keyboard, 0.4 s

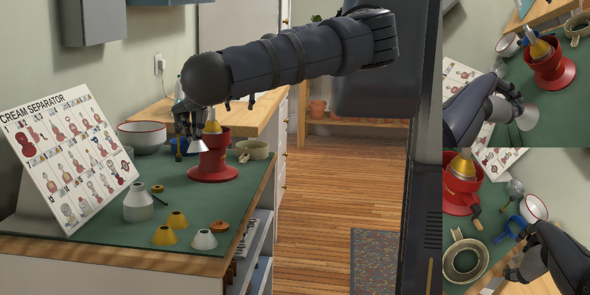R 58 358 1752, 0 100 1, -98 0 -22, 37, tips 15 11 125, 15 83 126, 7 43 74, -10 40 66, -21 39 60. L -68 363 1356, -2 100 6, 46 7 -88, 0, tips 15 -40 124, 24 -55 125, 6 -55 125, -10 -43 56, -22 -42 51. Base. Camera 517, 0 27 96, 100 0 0

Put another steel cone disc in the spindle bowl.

R> x1 L> d14 r63 w66 i1 j1
